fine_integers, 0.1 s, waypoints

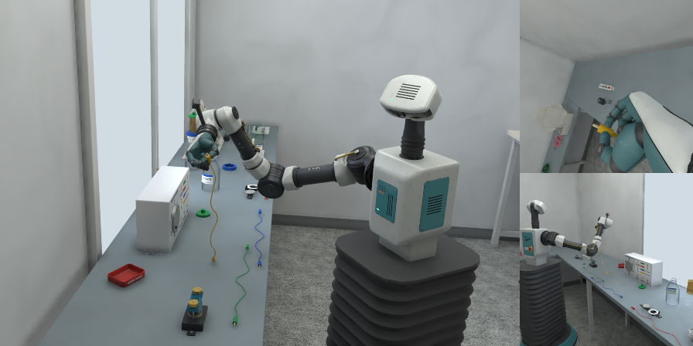R 525 -265 442, -12 99 -12, 87 5 -50, 0, tips 18 35 106, 19 55 108, 6 45 62, -10 43 56, -22 42 51. Base. Camera 1076 1071 896, -45 -84 -32, -89 46 5
52471,-26547,44199,-14509,-9547,-6872,0,1828,3541,10625,1872,5527,10846,636,4486,6244,-992,4271,5602,-2175,4168,5091,0,0,0

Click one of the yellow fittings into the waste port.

52546,-25811,52581,-12245,-8450,-7155,95,2140,6125,8535,2582,2635,8227,637,4457,6308,-985,4228,5611,-2110,4084,5148,3,-33,0
